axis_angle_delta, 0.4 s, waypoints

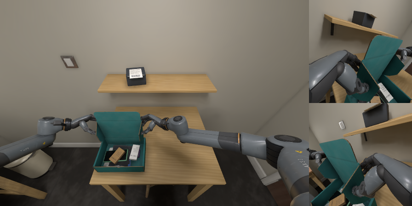R 525 74 982, -23 78 -59, 95 32 6, 47, tips 16 14 124, 26 78 125, 6 79 125, -15 79 121. L 525 310 980, -21 -78 -59, -95 30 -5, 47, tips 16 -15 124, 26 -78 125, 6 -78 125, -15 -79 121. Base. Head 0 42. Camera 134 0 1521, 74 0 -67, 0 -100 0

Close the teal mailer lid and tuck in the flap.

right position: -0.2 0.1 0.0; rotation: 0.09 -0.99 -0.11 0.5; gripper: 4.6; thumb: 0.0 0.1 0.0; index: 0.0 -0.1 0.0; middle: 0.0 -0.1 0.0; ring: 0.0 0.0 0.0
left position: -0.1 0.0 -0.1; rotation: -0.03 -1.00 0.04 0.5; gripper: 4.7; thumb: 0.1 -0.1 0.0; index: 0.0 0.0 0.0; middle: 0.0 0.1 0.0; ring: 0.0 0.0 0.0
head: -0.1 0.0
